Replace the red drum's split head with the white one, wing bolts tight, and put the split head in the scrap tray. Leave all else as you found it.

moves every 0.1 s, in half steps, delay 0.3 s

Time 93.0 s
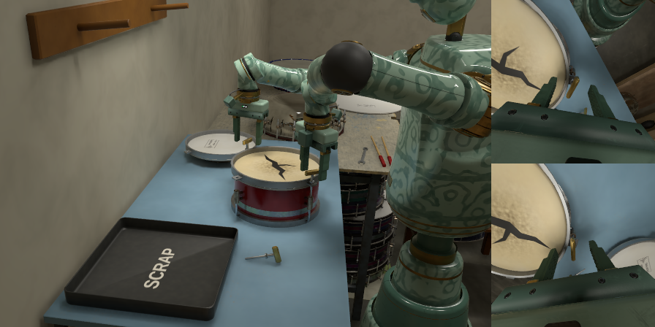C523 R504623586500600500410500544059e563587625 L546625529500600501555500416060e548542462

R500500500501618498500 L501500498501616503500
R500500500501618498500 L501500498501618503500
R502500501502616501500 L502500501501618503500e495540487
R502500501502616501500 L502500501501618503500
R503500499502618501500 L500500500499616502500
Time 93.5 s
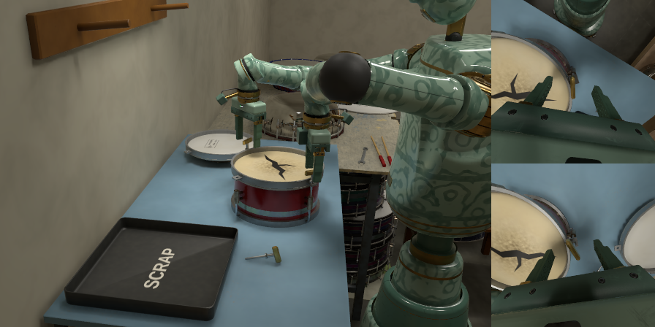C523 R504624586500600500450500587075e562583627 L546625529500600501499501400075e547547460

R503500499503618499500 L500500500500616500500
R502500501503616499500 L500500500502618501500
R500498500502616501500 L501500498501618503500
R503498499502618501500 L503500499501616503500e500540496
R502498501502618501500 L502500501501616503500
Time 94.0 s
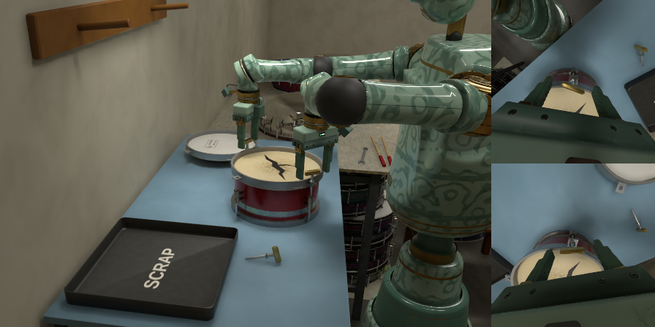C523 R504624585500600500556500583075e562577629 L546625529501600501410501456075e546557458

R502498501502616501500 L500500500501616503500
R502500501500616500500 L500500500499618502500
R502498501500618500500 L502500501499618502500
R502498501503618499500 L502500501502616501500e503538499
R503500499503618499500 L501498498502616501500
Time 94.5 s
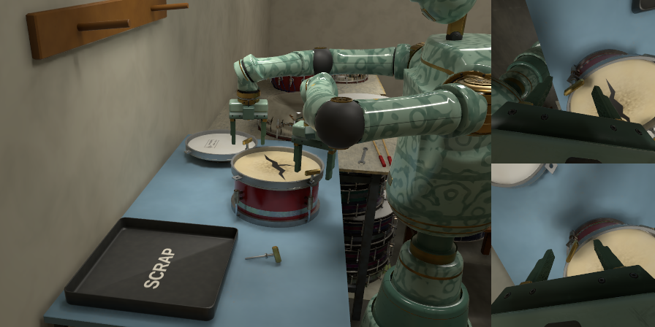C523 R504624586500600500599500487075e561571630 L546625529500600501421500561075e546567456

R501500498502618501500 L501500498501618503500
R500498500502616501500 L500500500501618503500
R502498501503616499500 L500500500501616503500e506540505
R502498501503616499500 L500498500502616501500
R503498499502618501500 L502500501502618501500
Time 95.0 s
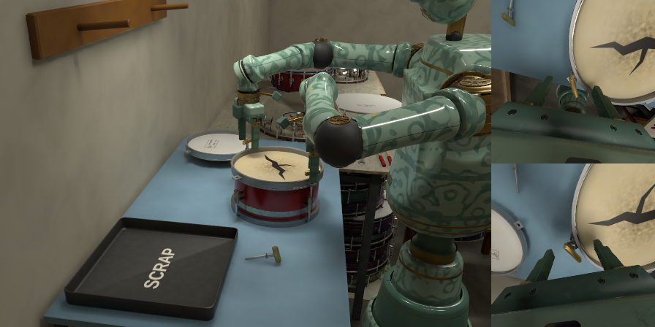C523 R504624585500600500522500402075e561563630 L546625529500600501531499595075e547578457

R503500499502618501500 L502500501501618503500e507540510
R502500501502616501500 L502500501501616503500
R502498501502616501500 L501500498499616502500
R502498501502610501460 L501500498499608502460
R500498500502568501460 L502500501500568500460e507526508
